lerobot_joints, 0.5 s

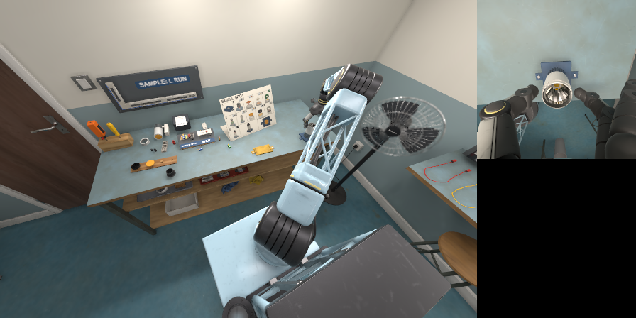R joints 59 56 12 65 -12 59 58, 576 -684 118, 0 0 -100, -24 -97 0, 68, tips 0 -47 176, 30 123 159, 0 45 178, -30 124 157. Torso joints 563. Base. Camera 8 170 857, 55 -27 -79, -43 -90 0
{"j1.pos": 59.1, "j2.pos": 56.5, "j3.pos": 12.0, "j4.pos": 65.1, "j5.pos": -11.7, "j6.pos": 59.2, "j7.pos": 57.6, "grip.pos": 45, "thumb_x.pos": 0.0, "thumb_y.pos": -47.0, "thumb_z.pos": 176.2, "index_x.pos": 30.3, "index_y.pos": 122.9, "index_z.pos": 158.7, "middle_x.pos": 0.0, "middle_y.pos": 44.7, "middle_z.pos": 178.1, "ring_x.pos": -30.3, "ring_y.pos": 124.0, "ring_z.pos": 157.5, "t1.pos": 562.9, "forward.pos": 0.0, "left.pos": 0.0, "turn_left.pos": 0.0}

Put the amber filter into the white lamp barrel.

{"j1.pos": 58.9, "j2.pos": 48.5, "j3.pos": 14.1, "j4.pos": 70.2, "j5.pos": -10.8, "j6.pos": 62.0, "j7.pos": 58.0, "grip.pos": 42, "thumb_x.pos": 0.0, "thumb_y.pos": -45.9, "thumb_z.pos": 176.2, "index_x.pos": 30.3, "index_y.pos": 125.5, "index_z.pos": 156.0, "middle_x.pos": 0.0, "middle_y.pos": 43.5, "middle_z.pos": 178.1, "ring_x.pos": -30.3, "ring_y.pos": 124.9, "ring_z.pos": 157.5, "t1.pos": 562.4, "forward.pos": 0.0, "left.pos": 0.0, "turn_left.pos": 0.0}
